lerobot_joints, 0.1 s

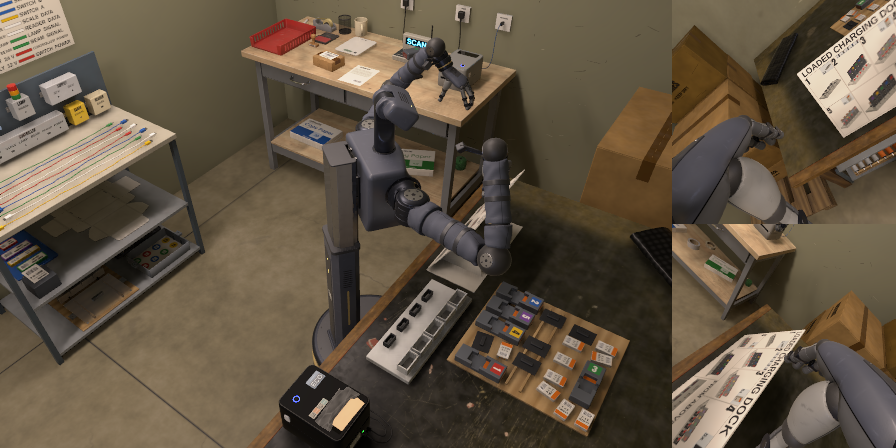R joints 87 67 -25 124 119 -104 18, 320 -250 1248, 0 0 -100, 64 76 0, 96, tips 15 -12 123, 21 106 124, 4 106 125, -13 107 122, -28 104 102. L joints 91 59 -38 108 107 -103 7, 420 250 1255, 0 0 -100, -65 76 0, 96, tips 15 12 123, 21 -106 124, 4 -106 125, -13 -107 122, -28 -104 102. Torso joints 691. Base. Camera -484 -1531 2362, 17 73 -66, 97 -26 -4
{"right_j1.pos": 86.8, "right_j2.pos": 67.2, "right_j3.pos": -24.8, "right_j4.pos": 123.6, "right_j5.pos": 119.0, "right_j6.pos": -104.2, "right_j7.pos": 18.1, "right_grip.pos": 100, "right_thumb_x.pos": 14.9, "right_thumb_y.pos": -12.1, "right_thumb_z.pos": 123.0, "right_index_x.pos": 21.1, "right_index_y.pos": 105.7, "right_index_z.pos": 124.2, "right_middle_x.pos": 4.0, "right_middle_y.pos": 106.4, "right_middle_z.pos": 125.3, "right_ring_x.pos": -12.5, "right_ring_y.pos": 106.7, "right_ring_z.pos": 121.6, "right_little_x.pos": -28.1, "right_little_y.pos": 104.4, "right_little_z.pos": 102.2, "left_j1.pos": 90.9, "left_j2.pos": 58.8, "left_j3.pos": -37.6, "left_j4.pos": 108.3, "left_j5.pos": 106.6, "left_j6.pos": -102.7, "left_j7.pos": 7.1, "left_grip.pos": 100, "left_thumb_x.pos": 15.1, "left_thumb_y.pos": 12.0, "left_thumb_z.pos": 123.1, "left_index_x.pos": 21.1, "left_index_y.pos": -105.7, "left_index_z.pos": 124.2, "left_middle_x.pos": 4.0, "left_middle_y.pos": -106.2, "left_middle_z.pos": 125.3, "left_ring_x.pos": -12.5, "left_ring_y.pos": -106.9, "left_ring_z.pos": 121.5, "left_little_x.pos": -28.1, "left_little_y.pos": -104.4, "left_little_z.pos": 102.2, "t1.pos": 691.0, "forward.pos": 0.0, "left.pos": 0.0, "turn_left.pos": 0.0}

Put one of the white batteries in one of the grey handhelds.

{"right_j1.pos": 86.9, "right_j2.pos": 67.2, "right_j3.pos": -24.8, "right_j4.pos": 123.6, "right_j5.pos": 119.0, "right_j6.pos": -104.2, "right_j7.pos": 18.1, "right_grip.pos": 100, "right_thumb_x.pos": 14.9, "right_thumb_y.pos": -12.0, "right_thumb_z.pos": 123.1, "right_index_x.pos": 19.1, "right_index_y.pos": 105.7, "right_index_z.pos": 124.2, "right_middle_x.pos": 4.0, "right_middle_y.pos": 94.4, "right_middle_z.pos": 126.3, "right_ring_x.pos": -12.5, "right_ring_y.pos": 100.7, "right_ring_z.pos": 122.6, "right_little_x.pos": -28.1, "right_little_y.pos": 103.4, "right_little_z.pos": 103.2, "left_j1.pos": 90.9, "left_j2.pos": 58.8, "left_j3.pos": -37.6, "left_j4.pos": 108.3, "left_j5.pos": 106.7, "left_j6.pos": -102.7, "left_j7.pos": 7.1, "left_grip.pos": 100, "left_thumb_x.pos": 15.1, "left_thumb_y.pos": 12.0, "left_thumb_z.pos": 123.1, "left_index_x.pos": 21.1, "left_index_y.pos": -105.7, "left_index_z.pos": 124.2, "left_middle_x.pos": 4.0, "left_middle_y.pos": -106.2, "left_middle_z.pos": 125.3, "left_ring_x.pos": -12.5, "left_ring_y.pos": -106.9, "left_ring_z.pos": 121.5, "left_little_x.pos": -28.1, "left_little_y.pos": -104.4, "left_little_z.pos": 102.2, "t1.pos": 691.0, "forward.pos": 0.0, "left.pos": 0.0, "turn_left.pos": 0.0}
